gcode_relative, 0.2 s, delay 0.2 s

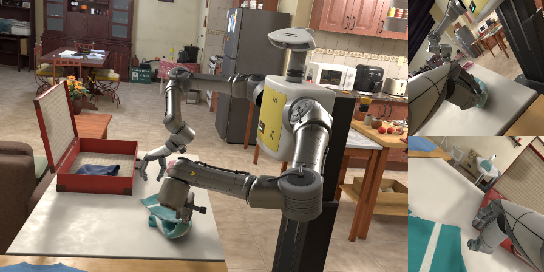R 534 -173 98, 5 -1 -100, 100 -9 5, 37, tips 14 24 134, 25 77 135, 6 78 135, -11 79 131. L 466 239 132, -12 -28 -95, 35 89 -31, 0, tips 18 -47 132, 25 -63 135, 7 -62 134, -11 -58 131. Base. Camera 719 1344 762, -24 -93 -29, -97 21 11

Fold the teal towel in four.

T1 G91 G1 X3.6 Y11.0 Z-15.2 A0.4 B0.2 C4.1 S37.4
T1 M100 (ring) 0.0 -1.3 0.0
T2 G91 G1 X0.0 Y0.0 Z0.0 A0.0 B0.0 C0.0 S0.1
